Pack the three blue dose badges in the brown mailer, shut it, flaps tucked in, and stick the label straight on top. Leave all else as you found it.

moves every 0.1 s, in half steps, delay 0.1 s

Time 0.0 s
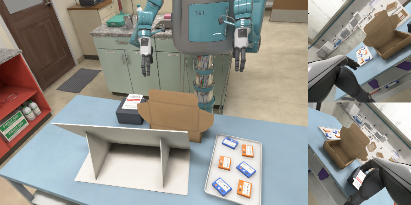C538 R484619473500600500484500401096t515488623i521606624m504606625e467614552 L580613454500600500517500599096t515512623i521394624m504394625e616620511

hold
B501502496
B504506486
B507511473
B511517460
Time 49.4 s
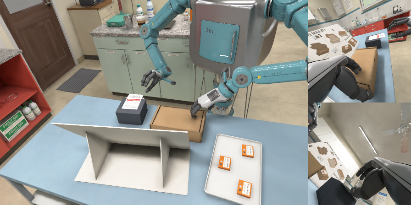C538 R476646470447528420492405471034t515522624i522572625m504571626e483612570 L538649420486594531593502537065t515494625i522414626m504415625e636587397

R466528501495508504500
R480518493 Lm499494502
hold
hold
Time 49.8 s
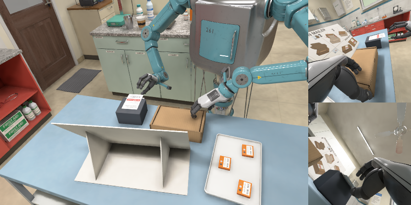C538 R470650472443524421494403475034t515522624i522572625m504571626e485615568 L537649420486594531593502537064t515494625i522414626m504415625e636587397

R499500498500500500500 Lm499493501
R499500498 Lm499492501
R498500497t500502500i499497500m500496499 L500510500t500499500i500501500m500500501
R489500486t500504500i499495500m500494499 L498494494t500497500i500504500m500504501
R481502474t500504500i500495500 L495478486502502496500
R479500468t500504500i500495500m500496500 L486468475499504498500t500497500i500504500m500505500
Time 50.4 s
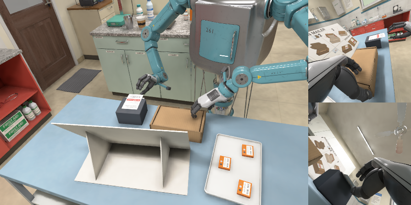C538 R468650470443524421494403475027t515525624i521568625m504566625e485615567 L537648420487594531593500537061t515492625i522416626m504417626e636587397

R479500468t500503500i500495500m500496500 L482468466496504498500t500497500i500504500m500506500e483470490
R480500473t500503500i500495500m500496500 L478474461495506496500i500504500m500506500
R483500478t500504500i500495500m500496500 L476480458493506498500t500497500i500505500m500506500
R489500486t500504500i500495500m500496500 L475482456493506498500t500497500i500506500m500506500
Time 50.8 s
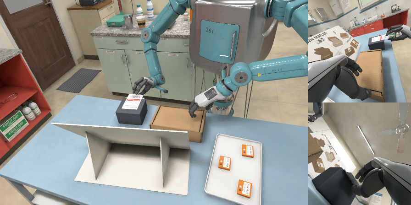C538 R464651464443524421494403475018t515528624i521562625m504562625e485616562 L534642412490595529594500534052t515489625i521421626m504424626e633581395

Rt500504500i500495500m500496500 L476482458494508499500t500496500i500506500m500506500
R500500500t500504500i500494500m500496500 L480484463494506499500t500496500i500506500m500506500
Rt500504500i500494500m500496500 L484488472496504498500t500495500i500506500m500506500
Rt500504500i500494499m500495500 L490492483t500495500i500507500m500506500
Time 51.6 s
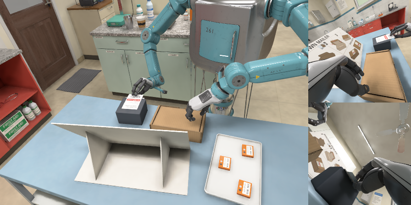C538 R463650462443524421494403475001t515538624i521555625m504553626e485616560 L528638402493597525596500529025t516478625i521437626m504439626e626578395

R500496500t500504500 Lt500494500i500506500m500506500
R500476500t500504499i500496499m500497499 Li500504500m500505500
R502456499t501511496i499492497m500494498 Lt499496500i500505500m500505500
R505446496t502518492i499488495m500492496 Lt499494500i500505500m500504500
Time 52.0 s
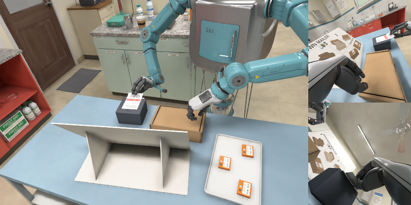C538 R463647462443524421494403475000t516540625i521554625m505553626e484615561 L528638402493597525596500529011t516471625i521444625m504446625e626578395

R517444490e484480509 Lt500494500i500505500
R542448469498502501500t502518492i499488495m500492496e493496490 Lt500494500
R566458451498504501500m500493497e508516471 Lt500494500
R581468442500504500500t501517493e519530456 Lt500494500
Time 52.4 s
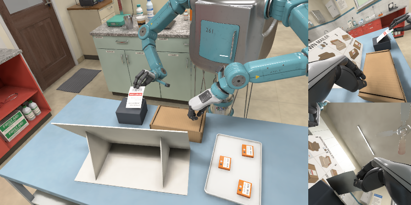C538 R468637460443524422494403475000t516542624i521553625m504552625e481612563 L528638402493597525596500529001t515465625i522449626m504449625e626578395

R584474439500504500500e528534447 Lt500494500
R585484436500504500500e536538438 Lt500498499i499501499
R585492433500504500500e544540429 Lt501493497i499505498m500502499
R586500431500504500500e551538424 Lt501488496i499508497m500504498
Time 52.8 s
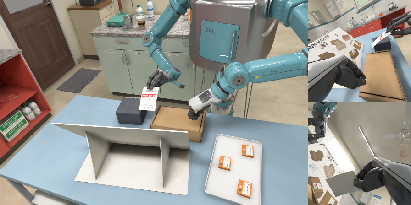C538 R487631445440524424493403475000t515542624i521552625m504551625e487619552 L528638402493597525596500529000t515460624i521449625m504450625e626578395

R582504433500504500500 Lt501496499i500503499m500501499
R574506439500504500500
R565504446
R552504459500502500500
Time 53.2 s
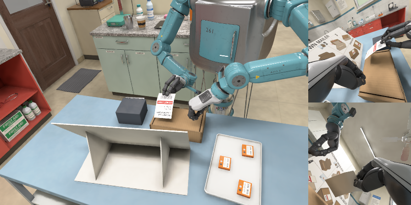C538 R504632431437524426492403476000t515542624i521552625m504551625e499626536 L528638402493597525596500529000t515459624i521449625m504450625e626578395

R534504472
R518502487 Lt500497499
R505500496502500499500 Li500502499
hold
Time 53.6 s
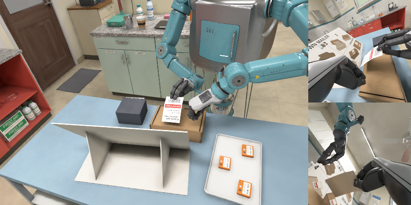C538 R510633426436524427492403476000t515542624i521552625m504551625e506628529 L528638402493597525596500529000t515459624i521449625m504450625e626578395

hold
R500514503502496506500t501521490i499487494m501492496 L478502507t501498499
R499528506504492512500t503532482i499479489m501488493 L454502515
R499536508505492516500t504534480i499477488m501487493 L438504521i499503499
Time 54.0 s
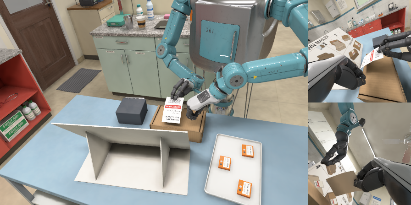C538 R510635427437523426495404474000t515542624i520552625m504551625e506628530 L525638403493596525596500529000t515459624i522449625m504450625e625578395

R499534508505492514500 L437504522t501497499
R502534509503496508500e496498501 L437504522498500501500e437502510
R503532510 L439504518
R504532509 L448514517
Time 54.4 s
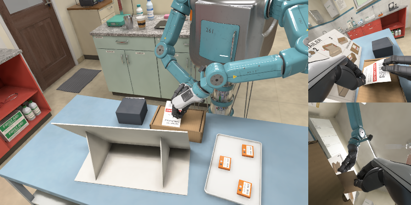C538 R510642428438520424504404472000t515543623i520552625m505551625e505628531 L512639408493597525596500529000t515459624i521449625m504450625e612580396

R503530508 L461524514
R504518505 L478532511
L492538506
L500538503t500497499
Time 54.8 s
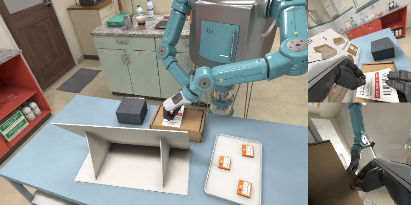C538 R511647430438520424504404472000t515543623i520552625m505551625e507629531 L505644411493597525596500529000t515459624i521449625m504450625e603583399

L501534502
L500520500
hold
L503508500
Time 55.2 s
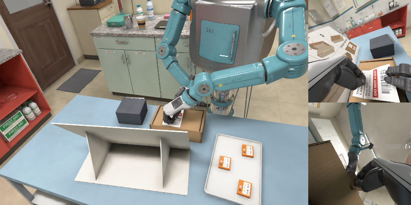C538 R511647430438520424504404472000t515543623i520552625m505551625e507629531 L504649411492597525596500529000t515459624i521449625m504452623e602586401

Lt501497499
Rt502526487i499483491m500489494 L503506500i500503499
R499498498t500509496i500494497m500496498 L504496502
R498494497t500499500i500501500m501500500 L505488506
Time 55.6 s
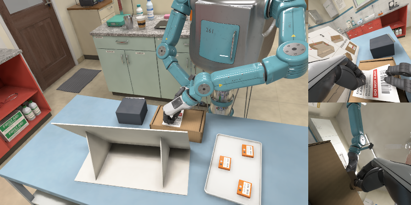C538 R511647430438520424504404472000t515543623i521552625m503551625e507629531 L504649411492597524596500529000t515460624i521450625m504452623e602586401

R496492495t500499500m501502500 L508486524
R498492494t500499500i499502500m500502500 L512492536e509492496
R498494494t500498500i499502500m500503500 L512512533
R499494496t500494500i500506500m501507500 L507528520
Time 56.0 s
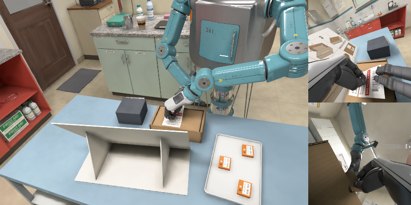C538 R511645429438520424503404472000t515540624i520554625m504553625e506629531 L507647416492597524596500529000t515459624i521450625m504451624e603585400

Rt500490500i501508500m500511499 L503528510
Rt499491500i501507501m500509500 L502524503t501491497i499507497m500501500
R500500507t499493500m499504500 Lt503476490i498516493m500505498
R502502513t499495500 Lt505464481i497524487m501509496
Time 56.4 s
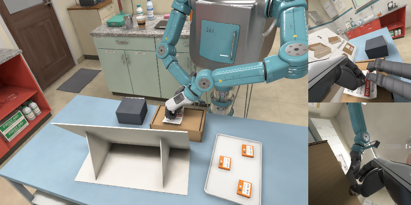C538 R511644429438520424504404472019t516529624i521562625m505564625e506628530 L507649418491597524596501529000t515459624i521451625m504453623e604586400

R503502518 Lt506465480i497524486m501509496
R507502522
R509504528t496501500
R511506532501498502500t496503500
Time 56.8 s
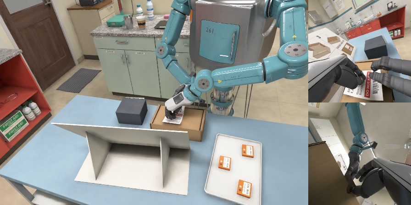C538 R511644432438520424503404472024t518525625i521563626m504564625e506629533 L506650418492597525596501528000t514453622i522451625m504456621e603587400

R512506533t495503499 Lt506470482
R510504530t495503499
R507502522t494505498 L505518494
Rt494506498
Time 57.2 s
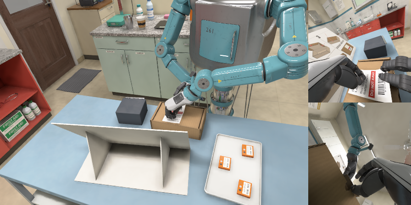C538 R513645437439520423504404472023t518525625i521563626m504564625e505629537 L506650419492596525596501528000t514453622i522451625m504457621e603587400

Rt493506498
Rt493507498
Rt493507498
R501494502t499503500
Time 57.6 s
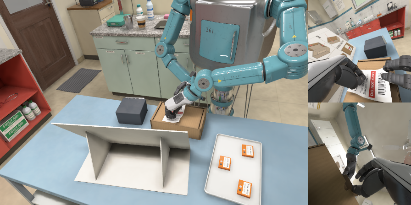C538 R513645438439520423505404472018t512530624i521563626m504564625e505629538 L506650419492597525596501529000t514453622i522451625m504456621e603587400

R498490494t503499501 L505518494
R499490498t504498501
R503494508
R508496517
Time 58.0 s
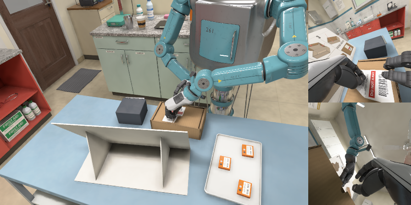C538 R514643438439520423504404471018t514531624i521563626m504564625e504629538 L506650419492597525596501528000t514453622i522451625m504457621e603587400

R510500523
R509502526 Li496525486m501507497
R508502524 Li496526486
hold
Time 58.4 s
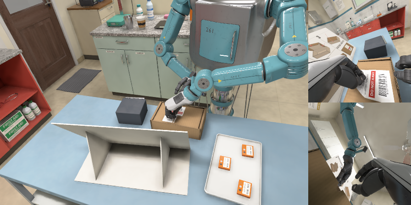C538 R516643444439520424504404471018t515530625i521563626m504564625e503630542 L506650419492597525596501528000t514453622i522451625m504457621e603587400

hold
R499500498
hold
R496500501t500498500i500503500m500502500 L505516494
R478496507t500492500i500508500m500508500 L505502494
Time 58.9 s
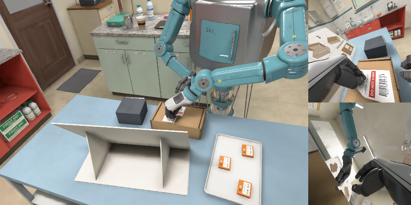C538 R516643445439520423504404472018t515530625i521563626m504564625e503630543 L506650419492597525596501529000t515453622i522451625m505457621e603587400

R456490515t500490500i500511500m500510500 L506488495
R442486523t500492500i500508500e458476527 L505476504
R438482527e453470530 L503468518
R426478525e452466533 L512478546500504500500
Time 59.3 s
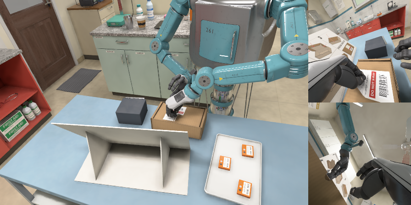C538 R507640449439520423504404471038t515520625i521574626m504574625e498627548 L508647419493597524596500529000t514453622i522451625m505456622e604585400

R415476524e453462538 L519492568500508500500
R407472523e453458538 L519508566
R407470523e455456536 L516518548502504499500
R412472519e461456532 L509524526502502499500t505473483i497524487m500506496
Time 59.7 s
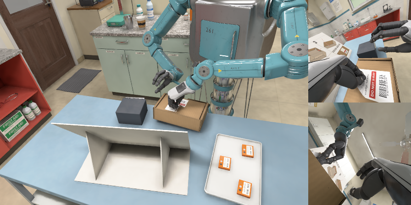C538 R488635454439520423504404471039t515520625i521574626m504574625e487619555 L511646431493597525597500525000t514453622i522451625m505456622e605586400

R418474517 L503524510t503479488i498519490m500504498
R431478514 L500516503t501487493i498514494m499501500
R450484513 L500504500t500494496i500509496m498498501
R472492506 L502488499t500502499i503503499m499495503
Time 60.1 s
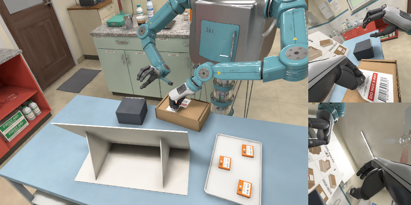C538 R472630457439520423504404471039t515520625i521574626m504574625e480610562 L512650434494597525597500525000t514455622i519449626m504457622e605589401

L502472499t500504500i503502500m499494504
R498500501 L499474498t499504500i500501500m498494503
Lm499496502
L500500500i500499500m500498500
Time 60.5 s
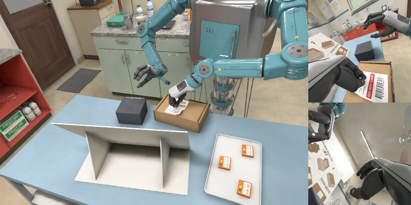C538 R470629458439520423504404471039t515520625i521574626m504574625e479608563 L512646434494597525597500525000t514459622i523451625m502451625e605587400

Lt501494498i500502499m501501499
Lt503480491i498511494m501506496
Rt515506500i501510500m500505502 Lt505468482i498518489m502511493
Rt540525493i502535495m500521503 Lt505470482
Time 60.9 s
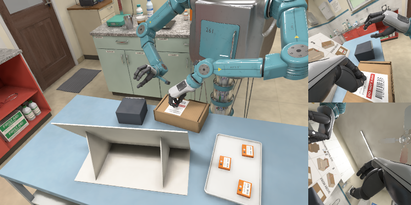C538 R470629458439520423504404471040t516520625i521575626m504574625e479608563 L512646434494597525597500525000t512455620i523456623m503451624e605587400

Rt551546478i504556482m500555495 Lm501511494
Rt535561462i504551476m500567479 Lt506475483
Rt501562455i503531478m501550475 Lt506476484i502513492m496512493
Ri502513488m501523482 Lt505477484i503512493
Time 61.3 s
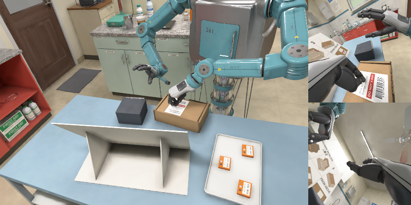C538 R470629458439520424504404471047t573574596i525634607m504639615e479608563 L512646434494597525597500525000t510452618i519457622m509448626e605587400

Rt488517487i501506493m500509491
Rt492505499 Lt506481487i504506498
R501502502502500499500 L500500497t506485490i503505498m503513493
R514516515510496497500 L494496489t505492495i505499501m503511495
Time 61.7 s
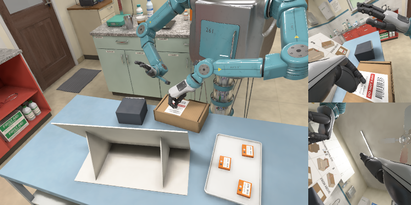C538 R470629458439520424504404471030t557603575i527643597m504653602e479608563 L512646434494597525597500525000t508448615i519463619m500446627e605587400

R526530531522492496500t499501499 L488492477t504498500i505495503m503508497
R533538540529490496500 L484488475t503505503i506491505m503506498
R537540542532488496500 L484488472t501512506i504487506m503503499
R537540542532486496500 L485490474t500512505i501491504e490482497
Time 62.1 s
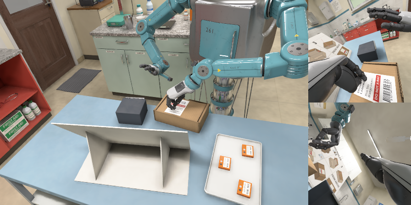C538 R476636465444534425504410456029t556604574i527643597m504654602e479606569 L509644429494597525597500525000t510451617i525455624m502446627e605586400

R536538541531486494500 L486490475i499496501
R533538540532488493500 L491494484t501491496i497509496m500505497
R533536540534488495500e493468528 Lt504475488i496517491m501510494
R534534539532488496500 Lt505469483i497518489m502512493
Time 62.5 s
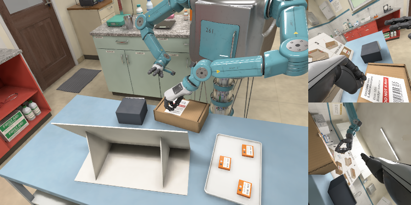C538 R483644472451551429505421439029t556604574i527643597m504654602e478600578 L507643425494597525597500525000t510459620i523454624m503449626e603583399

R533532538532488496500 Lt504479489i500510493m502510495
R532532536532486493500 Lt504487494i502502499m502508496
R531528534532486493500 Lt502495498i503495503m503506497
R530528533534488495500 Lt501503501i503491505m503504498
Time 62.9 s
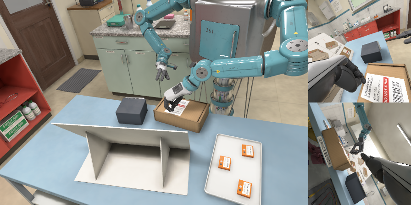C538 R491652482461571441510440421029t556604574i527643597m504654602e477594583 L507642425494597525597500525000t510452618i521462620m501447626e603583399

R529528528534488495500 Lt500508503i502489505m502502499
R533526520532488493500
R535522514532488493500
R540518503532488496500
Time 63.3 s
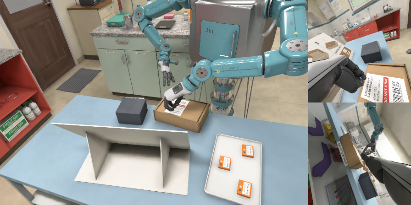C538 R498659488468584457516460410029t556604574i527643597m504654602e476591585 L507643425494597525597500525000t510458620i523451625m503448626e603583399

R544516492532488496500 Lt501489495i498509496m500506497
R548514484532486493500e476502431 Lt503475488i497518491m501511495
R549512476532486493500 Lt499511503i499496502m500500501
R547510472532488496500 Lt499511504
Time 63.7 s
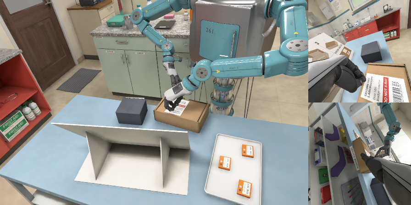C538 R506662487474592473522478405029t556604574i527643597m504654602e473591576 L507643425494597525597500525000t510454619i521457622m502449626e603583399

R544510475531490494500 Lt500509503m501500500
R536508478524492495500 Lt501503501
R525506484518494497500 Lt502500501
R514504492 Lt503500501
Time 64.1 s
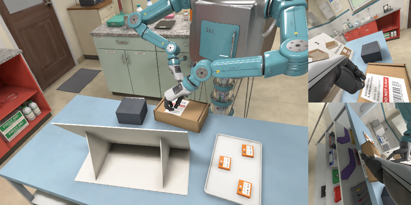C538 R516664482478597492530499405029t556604574i527643597m504654602e469592558 L507643425494597525597500525000t510464623i522451625m503449626e603583399

Lt503499501
Lt502498500i500499500m501500499
Lt502497500
R499500498 L503496498t501500501i500490502m500495500
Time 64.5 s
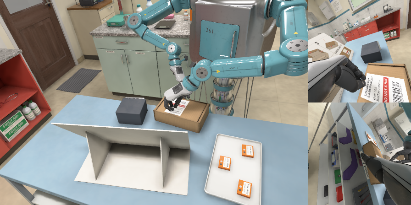C538 R517665482479597494531501405029t556604574i527643597m504654602e469592554 L507642425494597525597500525000t513463624i521452625m504449625e603583399

R494500489 L517480490t501506500i501487501m500489500
R489500478 L536464481t501511500i500483501m500485500
R485500474 L554458469t501516500i500482500m500485500
R484500472 L570462463t501513500i500485499m500487500
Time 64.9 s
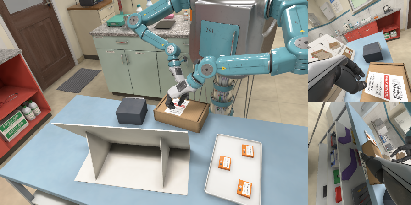C538 R516665479479598494531501405029t556604574i527643597m504654602e469592553 L512637422494597525597500525018t514470624i522438626m504436625e607581398

R484500472 L577468460i500491499
R484500472 L579476458t501503500
R484500472 L580480457e584476495
R484500472 L580480457e583474500
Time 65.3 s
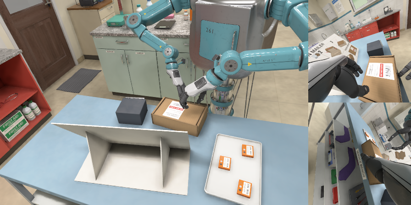C538 R512665473479598494531501405029t556604574i527643597m504654602e469590549 L528631413493597525597500525040t515480624i522426625m504426625e624576394

R484500472 L576480458
R484500472 L571482462
R485500474 L557484470
R486500478e497488480 L542488476
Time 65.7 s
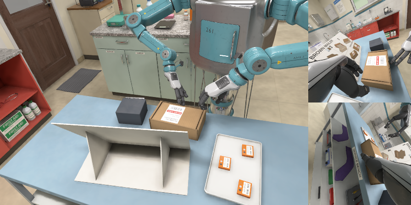C538 R509665467479598494531501405029t556604574i527643597m504654602e468589545 L544627405493597525597500525040t515481624i522426625m504426625e641572395

R498492497e497486492 L523494488
R509478516e496488511
R510456520
R504442509
